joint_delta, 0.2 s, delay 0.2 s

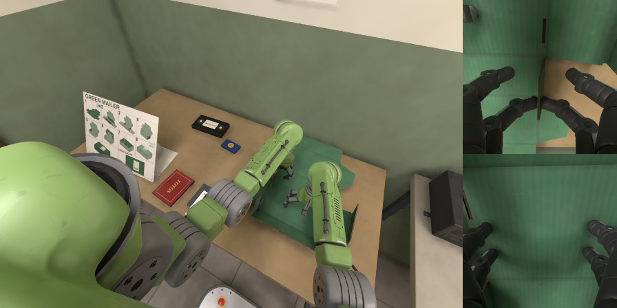R joints -20 13 33 49 39 -117 -30, 544 -28 16, 1 0 -100, 0 100 0, 110, tips 19 -63 147, 18 63 146, -18 63 146, -18 -63 147. L joints -8 21 35 43 35 -110 -47, 638 123 68, 14 0 -99, 1 100 0, 59, tips 18 38 147, 18 -38 147, -18 -7 140, -18 7 140. Torso joints 721. Base. Camera 97 40 783, 55 33 -77, 51 -86 0

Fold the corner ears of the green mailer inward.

R501503486495491517491485t500500500i500494501m500500500r500507502 L485284597687475520503499t500500500i500500500m500512494r500488494 B500500500
